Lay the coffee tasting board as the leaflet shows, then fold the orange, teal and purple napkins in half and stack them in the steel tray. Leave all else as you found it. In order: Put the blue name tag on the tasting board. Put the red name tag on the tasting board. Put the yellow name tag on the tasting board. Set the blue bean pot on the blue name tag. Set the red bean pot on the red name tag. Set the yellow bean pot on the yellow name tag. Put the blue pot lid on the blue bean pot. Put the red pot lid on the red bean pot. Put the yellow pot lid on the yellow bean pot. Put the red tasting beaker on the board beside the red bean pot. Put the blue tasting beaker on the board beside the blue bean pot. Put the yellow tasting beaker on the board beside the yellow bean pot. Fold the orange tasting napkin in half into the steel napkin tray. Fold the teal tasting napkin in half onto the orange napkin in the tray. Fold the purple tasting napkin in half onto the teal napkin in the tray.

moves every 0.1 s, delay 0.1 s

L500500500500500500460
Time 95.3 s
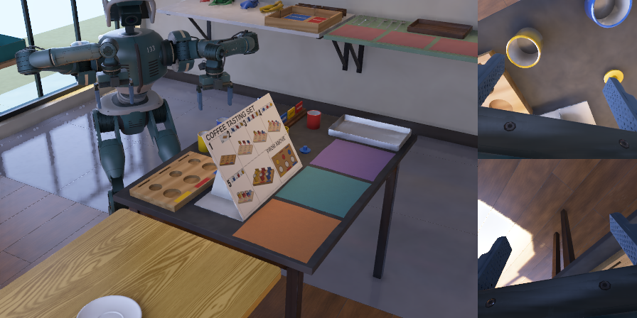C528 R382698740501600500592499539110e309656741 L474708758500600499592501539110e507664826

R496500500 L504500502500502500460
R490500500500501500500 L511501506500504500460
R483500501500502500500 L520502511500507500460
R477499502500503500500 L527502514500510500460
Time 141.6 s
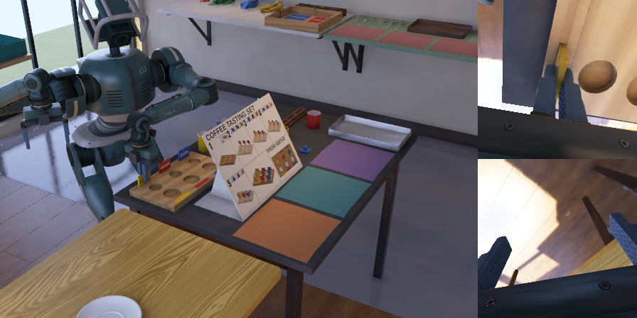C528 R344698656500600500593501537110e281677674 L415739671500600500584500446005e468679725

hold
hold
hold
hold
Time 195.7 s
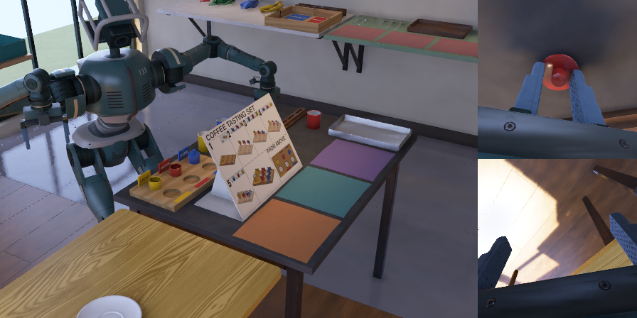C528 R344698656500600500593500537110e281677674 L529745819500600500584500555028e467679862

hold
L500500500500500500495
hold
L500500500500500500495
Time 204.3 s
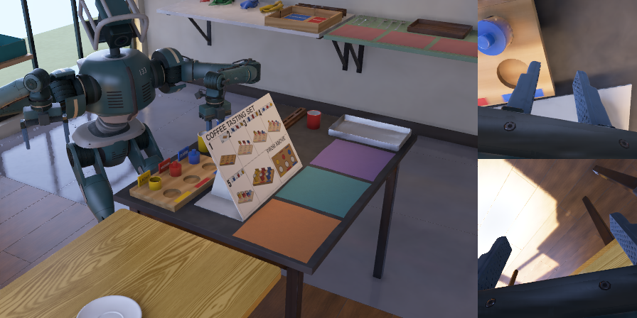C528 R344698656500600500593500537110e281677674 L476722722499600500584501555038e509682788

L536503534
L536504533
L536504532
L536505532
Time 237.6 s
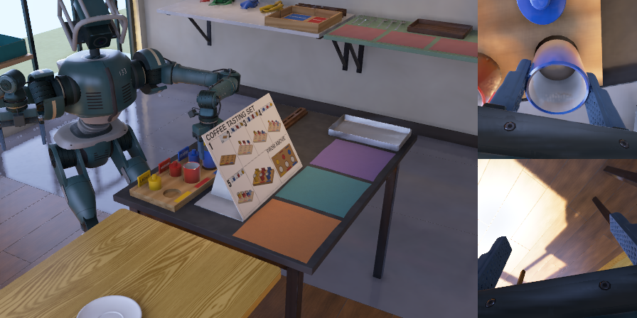C528 R326698654500600500593500537110e263677672 L471732700501600500584499555057e488687773

L500508500
L500507500
L500506500
L500505500
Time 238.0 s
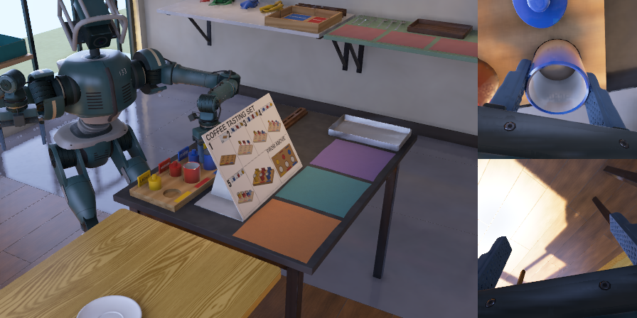C528 R326698654500600500593500537110e263677672 L471735700500600501584499554057e488689773

L500504500
hold
L500501500
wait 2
L500501500500500500525
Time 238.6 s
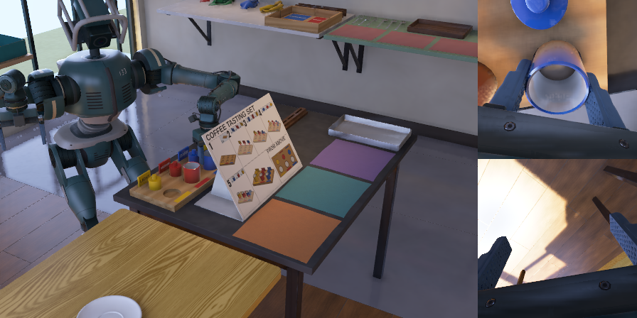C528 R326698654500600500593500537110e263677672 L471737700500600501584500554057e488690773

L500500500
hold
hold
hold
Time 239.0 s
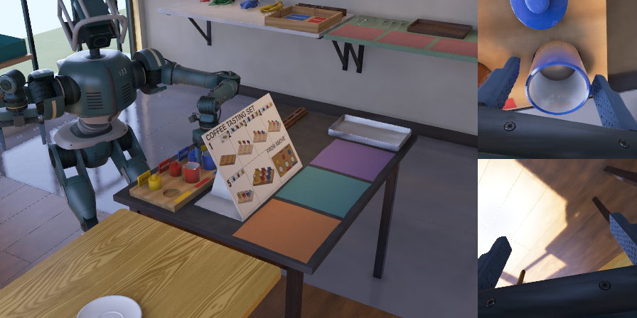C528 R326698654500600500593500537110e263677672 L471737700500600501584500554082e488690773

hold
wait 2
L500491500
L500482500
L500472501
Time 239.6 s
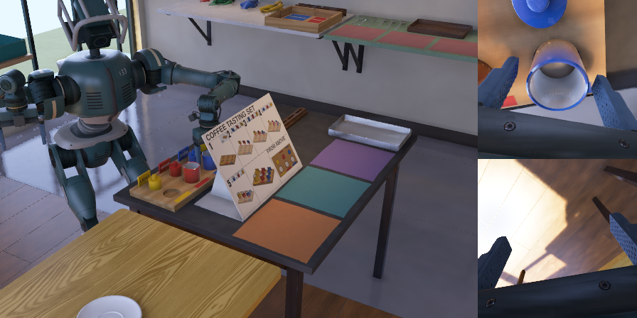C528 R326698654500600500593500537110e263677672 L471735700500600501584500554082e488689773

L499467505
L497471520
L495479536499499500500
L494489546e507494542
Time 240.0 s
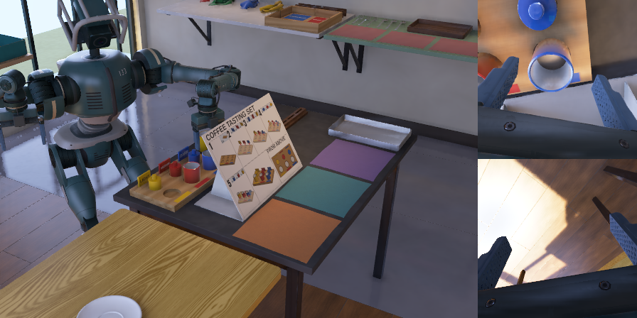C528 R326698654500600500593500537110e263677672 L470722706500600500584500554082e489685775

L493497550
L493500551
L493501551
L492502551
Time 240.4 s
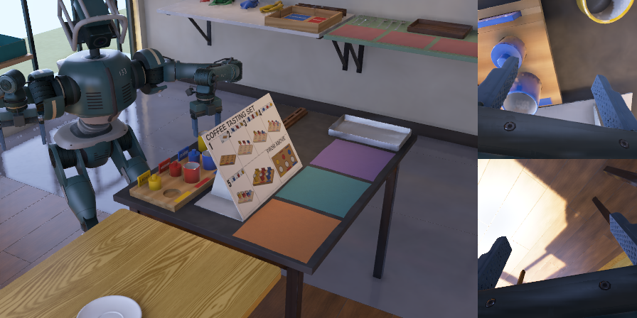C528 R326698654500600500593500537110e263677672 L467720727501600499584500555082e490683795

L492507548
L495521537
L497534524
L498537512
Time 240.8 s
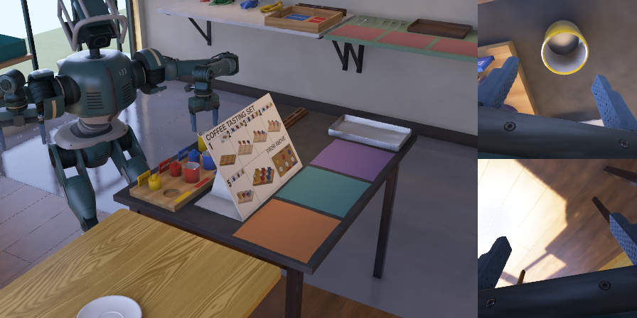C528 R326698654500600500593500537110e263677672 L465726745501600499584500555082e487683815

L499532504
L500523501
L500515500
L500508500
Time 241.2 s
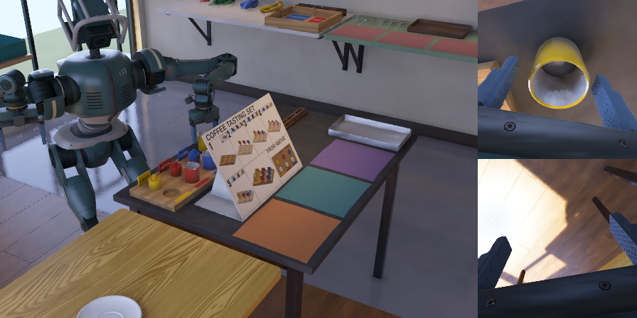C528 R326698654500600500593500537110e263677672 L464738747500600500584500555082e485686819

hold
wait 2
L500499500500500500495
hold
hold
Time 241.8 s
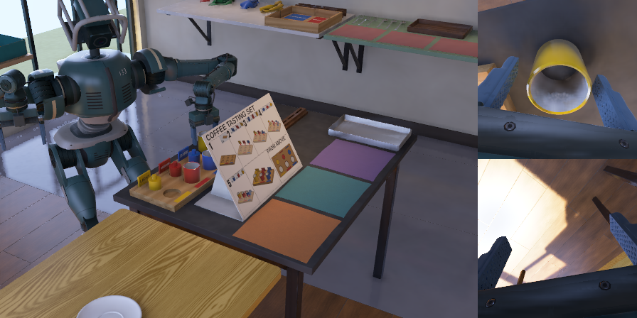C528 R326698654500600500593500537110e263677672 L464740747500600500584500555082e485686819

L500500500500500500495
hold
L500500500500500500495
hold
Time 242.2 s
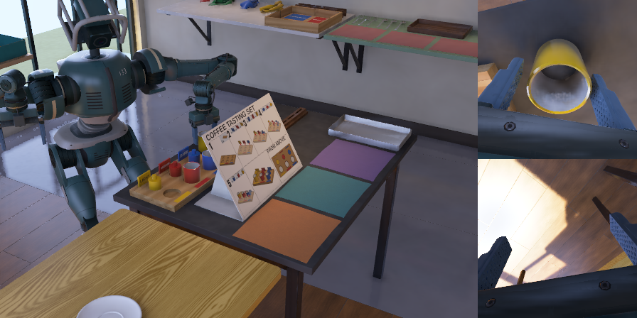C528 R326698654500600500593500537110e263677672 L464739747500600500584500555072e485686819

L500500500500500500495
hold
L500500500500500500495
hold
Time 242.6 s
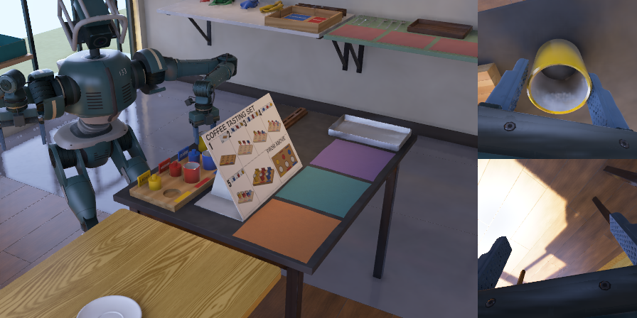C528 R326698654500600500593500537110e263677672 L464739747500600500584500555062e485686819

L500500500500500500495
hold
hold
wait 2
L500492500
